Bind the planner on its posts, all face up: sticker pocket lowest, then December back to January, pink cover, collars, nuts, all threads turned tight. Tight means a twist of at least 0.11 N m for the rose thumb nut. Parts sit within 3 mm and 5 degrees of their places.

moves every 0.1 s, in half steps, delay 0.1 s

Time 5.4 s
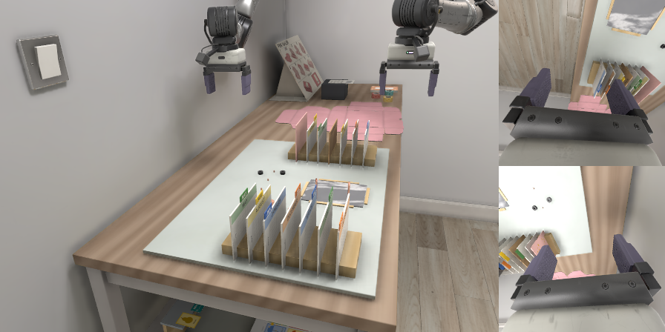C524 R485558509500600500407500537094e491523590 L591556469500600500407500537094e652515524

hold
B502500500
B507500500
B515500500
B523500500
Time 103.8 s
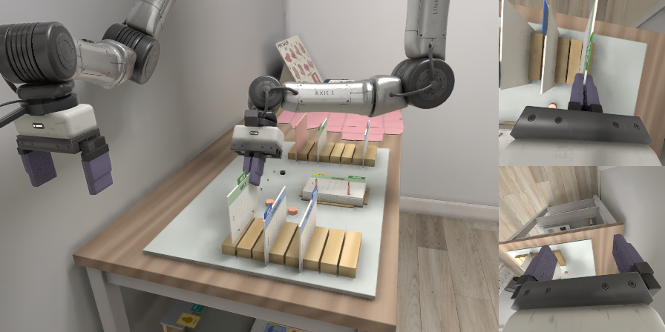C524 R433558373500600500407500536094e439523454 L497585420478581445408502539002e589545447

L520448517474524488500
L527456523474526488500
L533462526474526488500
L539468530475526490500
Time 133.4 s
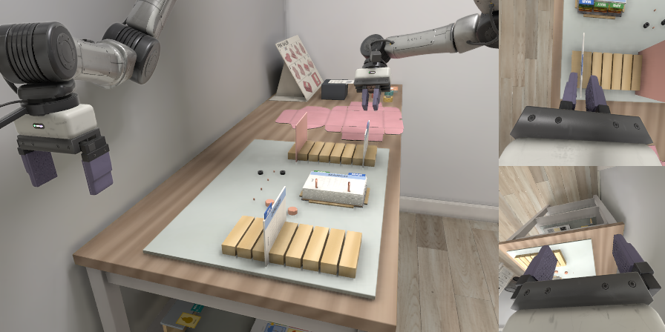C524 R433558374500600500407500536094e439522454 L585576513477577441411508545017e649519482

L500504504512488505500
L503502501505494502500
L500500500503498501500
hold
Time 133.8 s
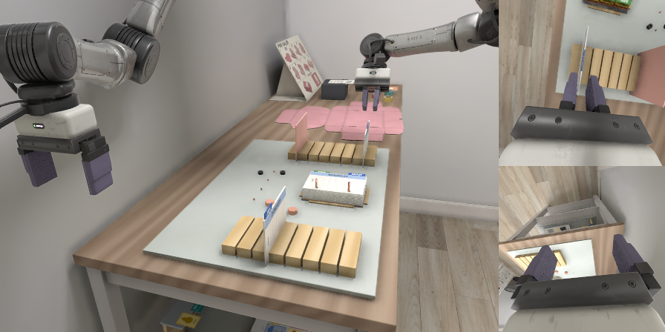C524 R433558373500600500407500536094e439522454 L585577514479582446407500536017e650518482

hold
hold
L500520500
L500542500
L498560501e479522497
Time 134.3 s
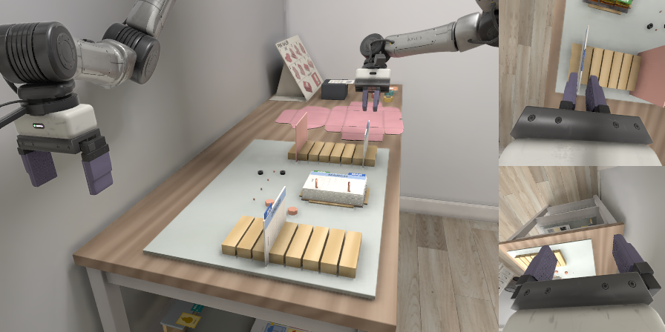C524 R433558373500600500407500536094e439522454 L585578514479582446407500536017e650518482

L500566500e474524497
L500554500
L500536500
L501518502
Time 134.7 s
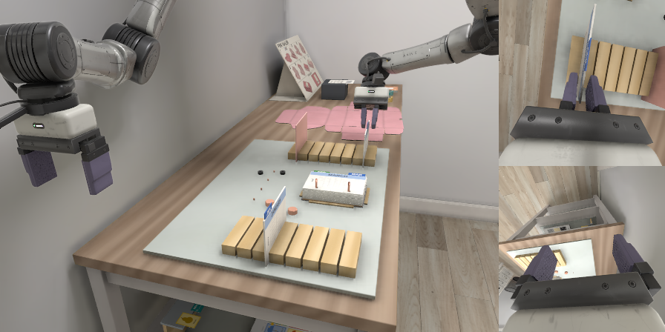C524 R433558373500600500407500536094e439523454 L585591514479582446407500536017e645523482

hold
hold
L500500500500500500482
hold
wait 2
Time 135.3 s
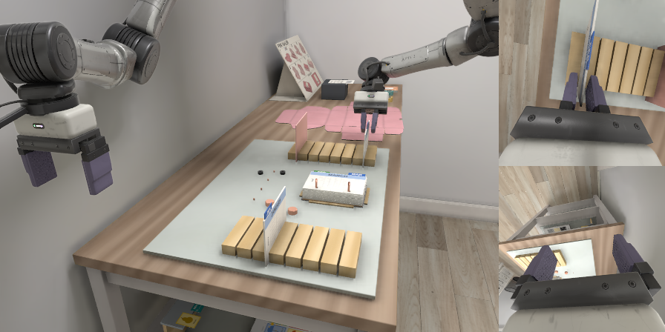C524 R433558373500600500407500536094e439523454 L585594514479582446407500536017e644523482

hold
hold
hold
hold
L502480499
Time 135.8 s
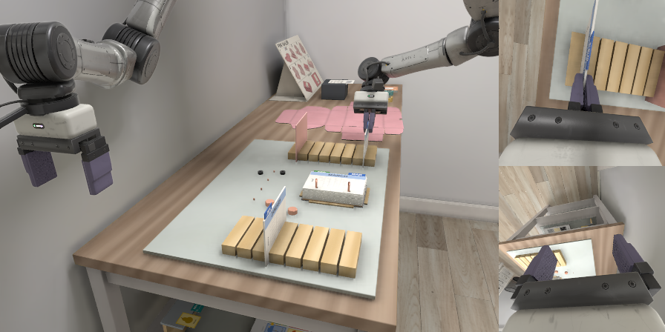C524 R433558373500600500407500536094e439523454 L585594514479582446407500536002e644523482

L500458500499502498500
L500452500491508495500
L499460498483516493500
L496474493478522491500
